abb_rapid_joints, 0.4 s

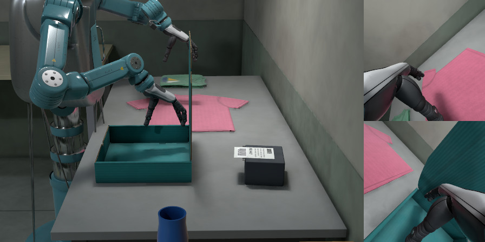R joints -8 57 -12 136 23 -69 46, 365 -300 96, 0 0 -100, 100 0 0, 96, tips 15 -12 123, 21 106 124, 4 106 125. L joints 69 37 -72 127 37 -97 78, 446 116 206, 0 0 -100, -100 0 0, 96, tips 15 12 123, 21 -106 124, 4 -106 125. Torso joints 352. Base. Camera 311 -1858 681, 7 93 -35, 100 -7 -1
T_ROB_R: MoveAbsJ [-7.9,56.9,-11.8,135.8,23.1,-69.5,46.4], vmax, fine, tool0;
T_ROB_R: g_MoveTo 96.0;
T_ROB_R: Set_thumb [15.0,-12.0,123.1];
T_ROB_R: Set_index [21.2,105.6,124.3];
T_ROB_R: Set_middle [4.0,106.3,125.3];
T_ROB_L: MoveAbsJ [69.1,36.9,-72.2,126.6,36.7,-97.3,77.7], vmax, fine, tool0;
T_ROB_L: g_MoveTo 96.0;
T_ROB_L: Set_thumb [15.2,12.0,123.1];
T_ROB_L: Set_index [21.2,-105.7,124.2];
T_ROB_L: Set_middle [4.1,-106.2,125.3];
Set_torso [351.6];
Set_base [0.0,0.0,0.0];

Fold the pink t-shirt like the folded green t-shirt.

T_ROB_R: MoveAbsJ [-8.4,56.9,-11.7,136.7,22.5,-70.0,46.8], vmax, fine, tool0;
T_ROB_L: MoveAbsJ [69.0,37.6,-72.1,127.6,36.6,-97.4,78.1], vmax, fine, tool0;
Set_base [-10.1,7.9,-0.5];
